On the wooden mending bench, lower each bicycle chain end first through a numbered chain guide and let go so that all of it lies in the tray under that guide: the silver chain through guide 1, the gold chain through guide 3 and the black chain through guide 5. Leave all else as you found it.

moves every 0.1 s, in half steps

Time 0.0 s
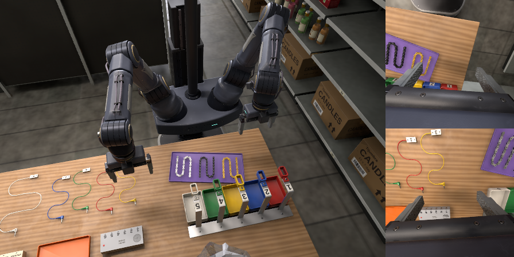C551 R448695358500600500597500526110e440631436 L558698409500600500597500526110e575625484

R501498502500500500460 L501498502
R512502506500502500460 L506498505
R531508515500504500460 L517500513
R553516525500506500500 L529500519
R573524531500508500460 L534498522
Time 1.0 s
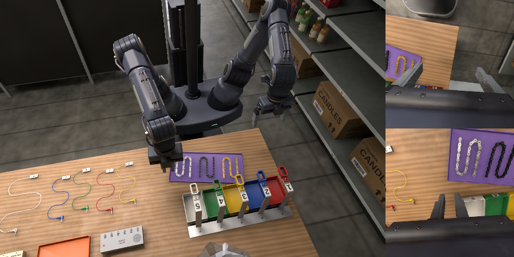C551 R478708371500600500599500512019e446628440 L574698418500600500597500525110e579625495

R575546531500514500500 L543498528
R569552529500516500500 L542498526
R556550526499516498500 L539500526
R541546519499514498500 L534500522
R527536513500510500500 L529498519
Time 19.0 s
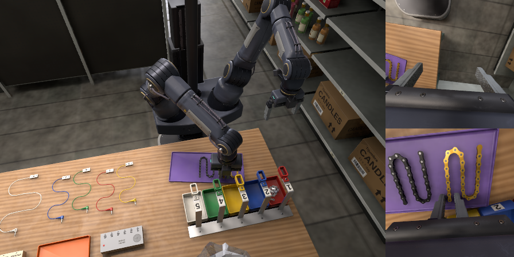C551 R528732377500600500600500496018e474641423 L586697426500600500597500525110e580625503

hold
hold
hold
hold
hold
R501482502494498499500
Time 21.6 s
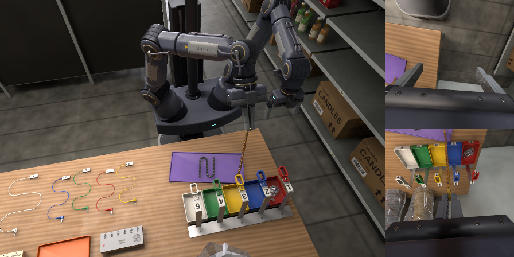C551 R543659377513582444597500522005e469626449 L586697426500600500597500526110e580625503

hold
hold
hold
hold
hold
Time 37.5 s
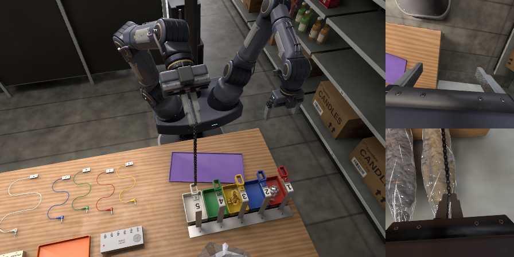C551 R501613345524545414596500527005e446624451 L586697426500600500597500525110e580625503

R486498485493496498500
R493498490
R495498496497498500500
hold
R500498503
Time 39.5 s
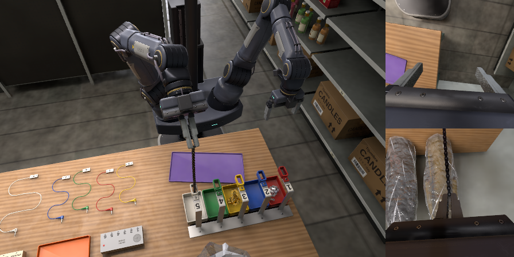C551 R500632342523553419596500528005e443624451 L586697426500600500597500526110e580625503

R498602501525502507500
R498602501525502507500
R500602503525502507500
R501600502525502507500
R501600502525502507500
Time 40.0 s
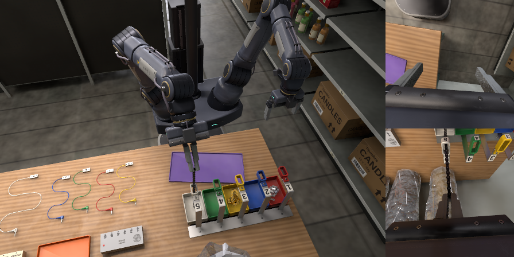C551 R500660342518572433597500526005e446626446 L586697426500600500597500525110e580625503

R500598503525502507500
R500588503522502506500
R500580503520502503500
R498566501517502503500
R498548501512502503500
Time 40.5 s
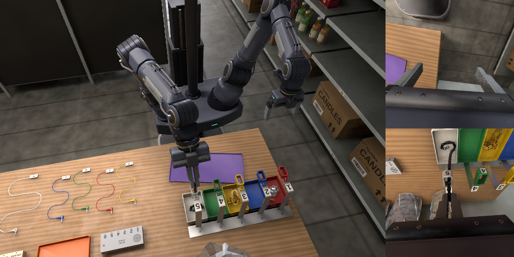C551 R500684342513585449597500523005e450629439 L586697426500600500597500525110e580625503

R500534503508500501500
R500516503
hold
hold
hold
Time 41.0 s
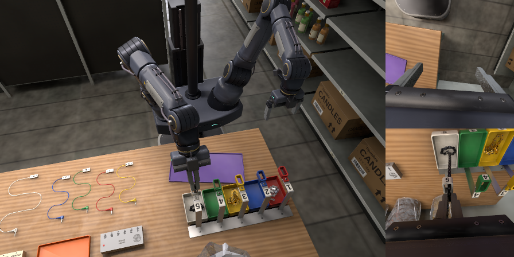C551 R500688342512587452597499524005e451630437 L586697426500600500597500526110e580625503

hold
hold
hold
hold
R501498502500500500513
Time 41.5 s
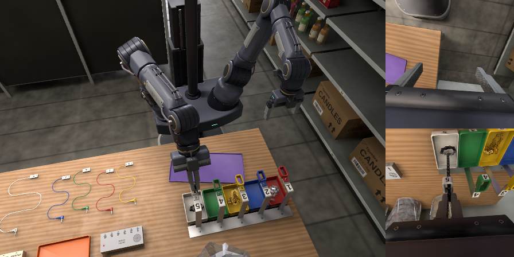C551 R500688342512587452597499524005e451630437 L586697426500600500597500526110e580625503

hold
hold
hold
hold
hold
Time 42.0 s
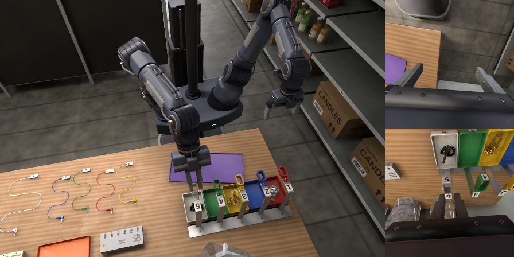C551 R500688342512587452597499524018e451630437 L586697426500600500597500525110e580625503

R499496506501500502522
R503486525505502504500
R509472548511502504500
R515458571518502504500
R519452586524504505500
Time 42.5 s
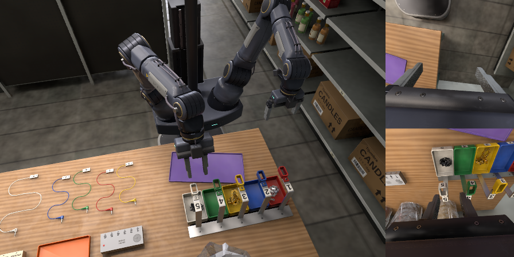C551 R503681354509591460598500522040e451628440 L586697426500600500597500526110e580625503

R520454585524504505500
R517456577521502505500
R512466560515502504500
R507478542511502502500
R504488522
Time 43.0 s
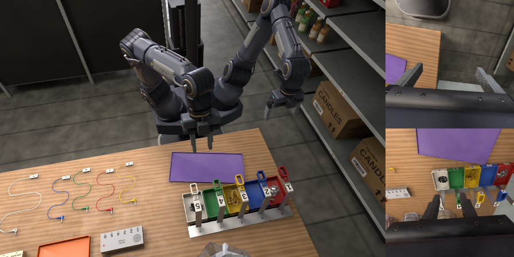C551 R506672370505596474598500520040e452626444 L586697426500600500597500525110e580625503

R500496507503500500500
hold
hold
hold
hold
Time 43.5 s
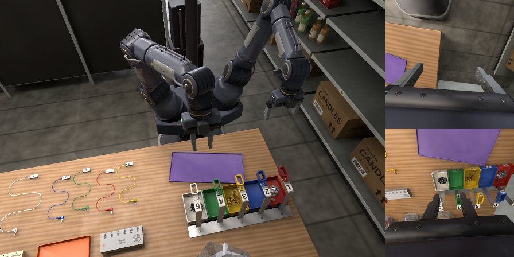C551 R506672370505597475598500520040e452626444 L586697426500600500597500525110e580625503

hold
hold
R500498503
hold
hold
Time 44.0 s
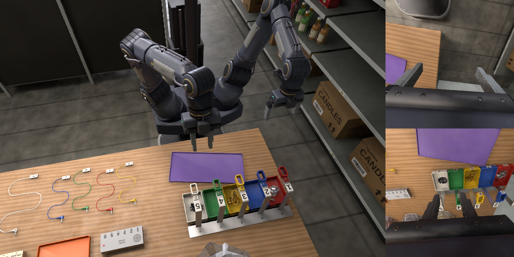C551 R506672370505597475598500520040e452626444 L586697426500600500597500525110e580625503

done
